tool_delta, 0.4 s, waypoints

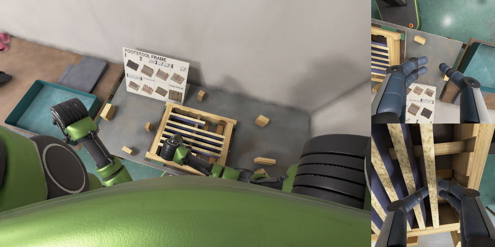R -52 917 196, -2 100 -7, -29 -8 -96, 17, tips 0 -16 144, 12 18 147, -12 18 147. L -419 664 217, 0 100 0, -99 0 15, 22, tips 0 21 146, 12 -18 146, -12 -19 147. Base. Head 0 69. Camera 1778, 0 93 36, 100 0 0

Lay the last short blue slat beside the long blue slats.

R504487456500500503519t500483503i500503500m500503500 L499500500500500500499t500500500i500500500m500500500 B500500500
